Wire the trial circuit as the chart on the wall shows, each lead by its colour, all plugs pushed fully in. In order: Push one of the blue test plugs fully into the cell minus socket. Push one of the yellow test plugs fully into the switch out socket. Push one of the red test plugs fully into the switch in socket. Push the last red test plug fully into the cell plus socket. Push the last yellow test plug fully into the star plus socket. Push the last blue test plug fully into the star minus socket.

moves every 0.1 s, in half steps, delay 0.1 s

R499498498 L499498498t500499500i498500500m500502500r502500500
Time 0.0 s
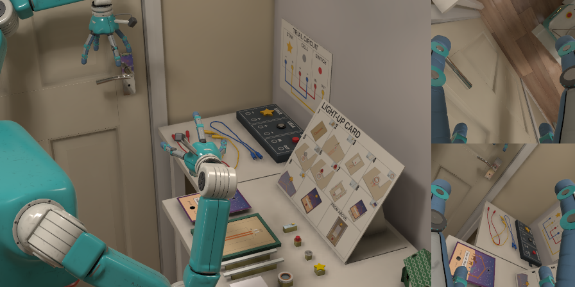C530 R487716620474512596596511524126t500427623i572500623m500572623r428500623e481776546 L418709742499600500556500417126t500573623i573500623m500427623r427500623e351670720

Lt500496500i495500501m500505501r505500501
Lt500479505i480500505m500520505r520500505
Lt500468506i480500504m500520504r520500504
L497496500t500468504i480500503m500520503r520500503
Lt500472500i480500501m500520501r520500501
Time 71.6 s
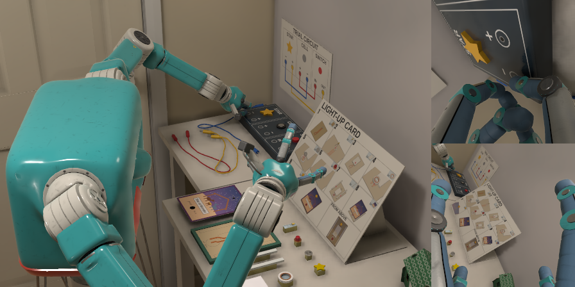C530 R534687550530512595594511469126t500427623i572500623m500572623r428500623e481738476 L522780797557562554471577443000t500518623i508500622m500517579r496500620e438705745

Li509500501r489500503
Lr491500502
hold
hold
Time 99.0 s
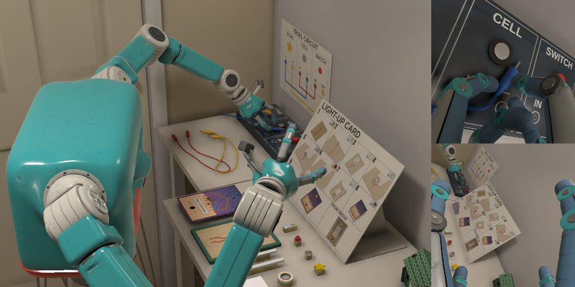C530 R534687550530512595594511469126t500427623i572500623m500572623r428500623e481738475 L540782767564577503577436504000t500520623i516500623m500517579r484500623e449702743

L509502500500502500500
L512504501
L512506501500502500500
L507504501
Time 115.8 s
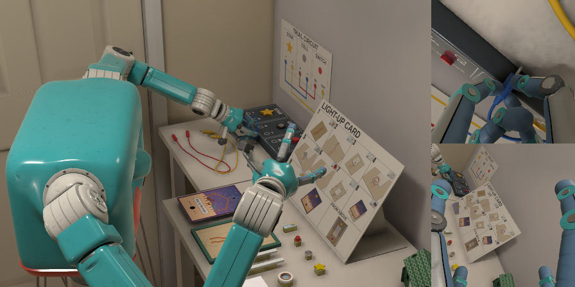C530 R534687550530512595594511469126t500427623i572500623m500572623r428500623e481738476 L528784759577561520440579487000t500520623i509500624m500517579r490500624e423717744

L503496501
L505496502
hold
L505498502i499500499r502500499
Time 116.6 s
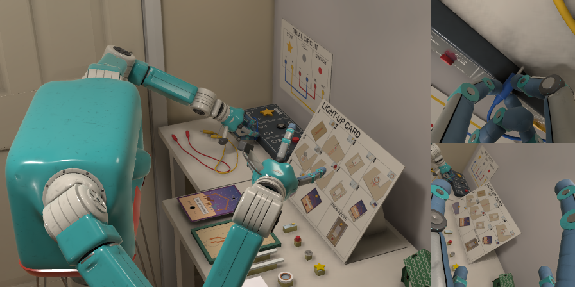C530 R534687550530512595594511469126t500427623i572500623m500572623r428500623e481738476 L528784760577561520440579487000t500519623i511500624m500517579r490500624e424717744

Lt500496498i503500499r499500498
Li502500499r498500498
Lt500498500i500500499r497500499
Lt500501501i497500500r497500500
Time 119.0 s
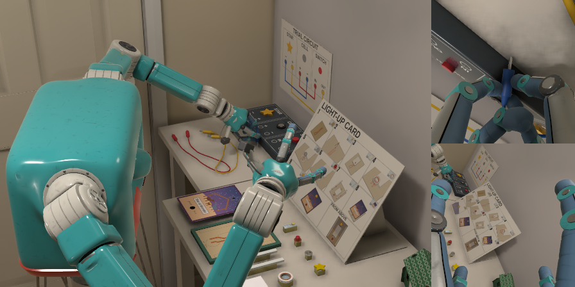C530 R534687550530512595594511469126t500427623i572500623m500572623r428500623e481738476 L530784757572567519435575486000t500520623i510500622m500517579r487500624e428713745

L501498493499500503500
hold
hold
hold
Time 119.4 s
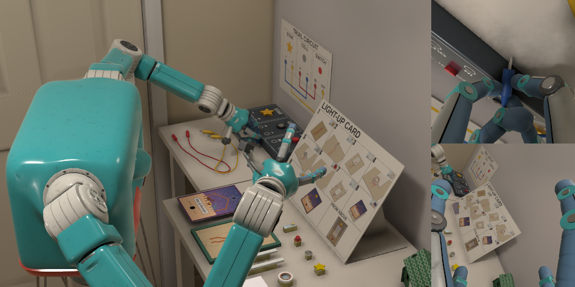C530 R534687550530512595594511469126t500427623i572500623m500572623r428500623e481738476 L530784756571568519434574486000t500520623i510500622m500517579r487500624e429713745

L498494501
L498490501
L496488500
L496490500
L497494499
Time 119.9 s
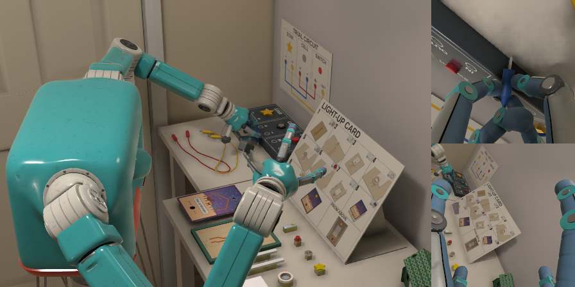C530 R534687550530512595594511469126t500427623i572500623m500572623r428500623e481738476 L530783756571568519434574486000t500520623i510500622m500517579r487500624e429711745

hold
hold
L497492499504502498500
L497488499510504497500
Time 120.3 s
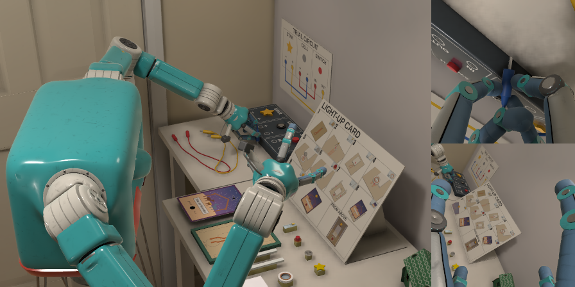C530 R534687550530512595594511469126t500427623i572500623m500572623r428500623e481738476 L530782756572567519434574487000t500520623i510500622m500517579r487500624e428711745

L496480500519506497500
L495474503525506496500
L496470502529508495500
L499472503531510494500
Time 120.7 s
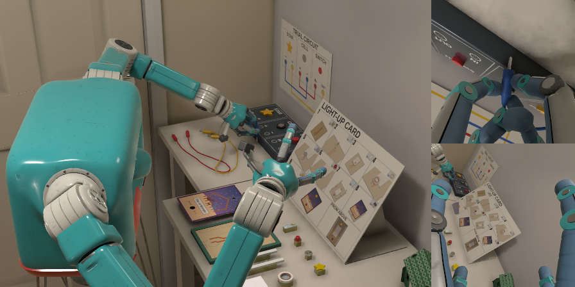C530 R534687550530512595594511469126t500427623i572500623m500572623r428500623e481738476 L529778756575561526436577503000t500520623i510500622m500517579r487500624e425713745

L505476504531510494500
L511484508528508494500
L519492510525506496500
L523498513523506497500
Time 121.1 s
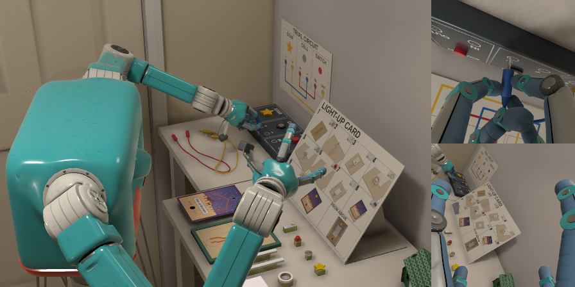C530 R534687550530512595594511469126t500427623i572500623m500572623r428500623e481738476 L532774758579552533440576523000t500520623i510500622m500517579r487500624e423718744

L525500512522508495500
L524500510520508496500e515526494
L518498508516504496500
L510496506511502499500
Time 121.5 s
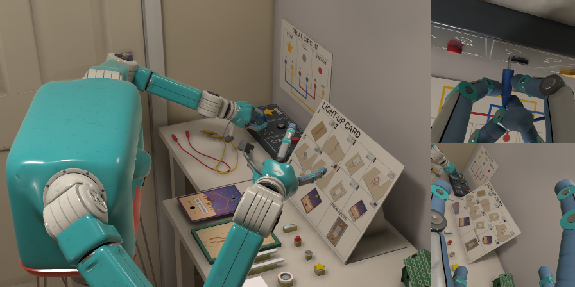C530 R534687550530512595594511469126t500427623i572500623m500572623r428500623e481738476 L537774760582545537443574537000t500520623i510500622m500517579r487500624e426723742

L504498503
hold
hold
hold
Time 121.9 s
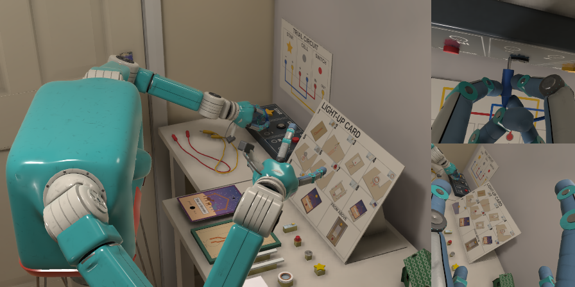C530 R534687550530512595594511469126t500427623i572500623m500572623r428500623e481738475 L537775761582544537443573539000t500520623i510500622m500517579r487500624e427724742

hold
L500500500501500502500
L500502500501500506500
L500504500499500507500
L500506500499500507500
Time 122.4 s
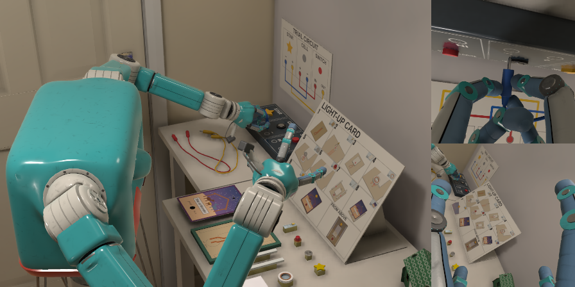C530 R534687550530512595594511469126t500427623i572500623m500572623r428500623e481738475 L537775761580547537441571539000t500520623i510500622m500517579r487500624e428722743

L500506500
L500504500
L499504498
hold
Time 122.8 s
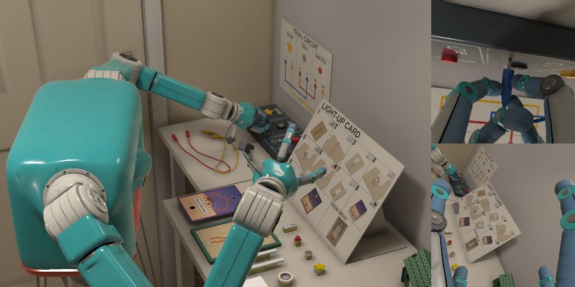C530 R534687550530512595594511469126t500427623i572500623m500572623r428500623e481738476 L538777761579548537440570539000t500520623i510500622m500517579r487500624e429723743

L498500501
hold
hold
hold
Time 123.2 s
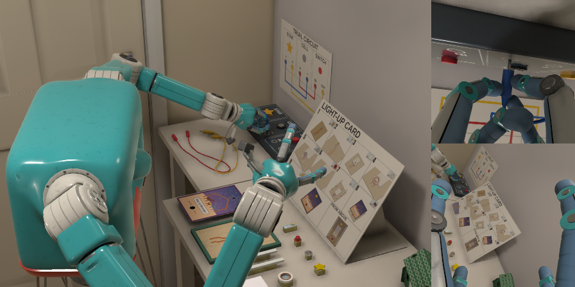C530 R534687550530512595594511469126t500427623i572500623m500572623r428500623e481738476 L537777761579548537440570539000t500520623i510500622m500517579r486500624e429723742

hold
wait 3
L498502501
L498506501
hold
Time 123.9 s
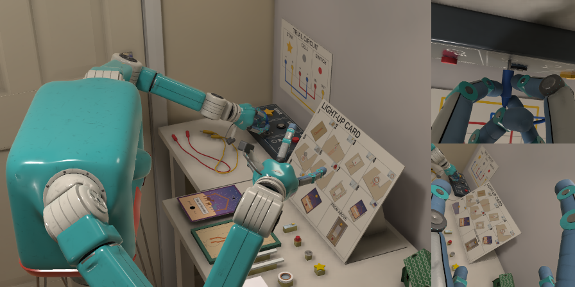C530 R534687550530512595594511469126t500427623i572500623m500572623r428500623e481738476 L537778761579548537440570539000t500520623i509500622m500517579r486500624e429723742

hold
hold
Li503500500r507500499
Li505500500r510500498
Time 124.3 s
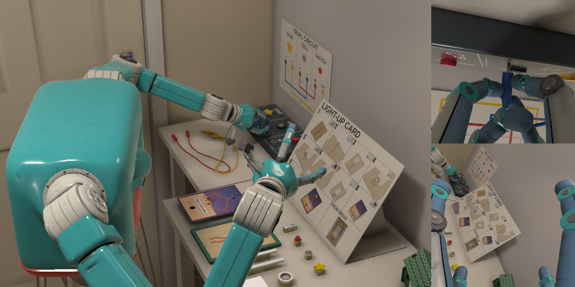C530 R534687550530512595594511469126t500427623i572500623m500572623r428500623e481738476 L537778761579548537440570539000t500520623i509500622m500517579r485500624e429724742

Li506500500
Lr513500496
Li500500499r512500495
Li495500499r509500494
